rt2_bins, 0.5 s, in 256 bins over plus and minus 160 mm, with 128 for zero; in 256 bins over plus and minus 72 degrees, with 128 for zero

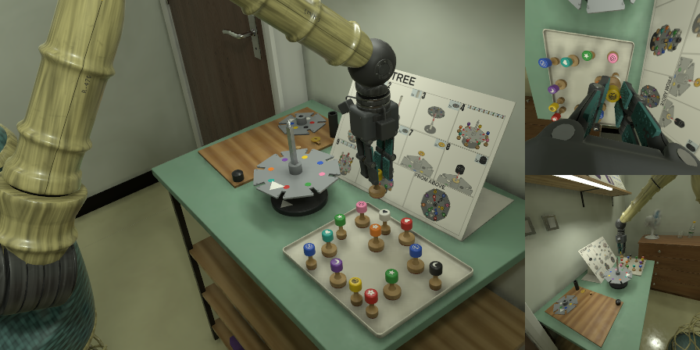R 708 -410 171, 0 -1 -100, 94 -33 0, 20. Base. Camera -14 -983 779, 51 67 -54, 73 -67 -15

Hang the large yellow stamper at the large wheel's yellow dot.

0 178 203 135 128 128 128 255 128 128 128
